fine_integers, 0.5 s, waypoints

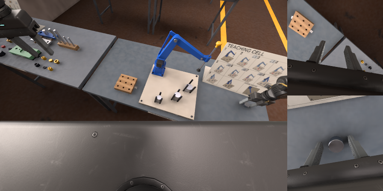R 364 -765 -8, 0 0 -100, -33 -95 0, 62. L 420 389 402, 0 0 -100, -15 99 0, 48. Base. Head 0 64. Camera 112 0 659, 43 0 -90, 0 -100 0
36377,-76459,-810,-30966,5174,57,6233,41971,38855,40191,2362,-31310,26,4771,0,0,0,4,11212

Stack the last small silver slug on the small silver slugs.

36331,-76552,-822,-30983,5178,48,1712,41970,38886,40175,2363,-31308,31,4771,-20,0,-2,9,11191
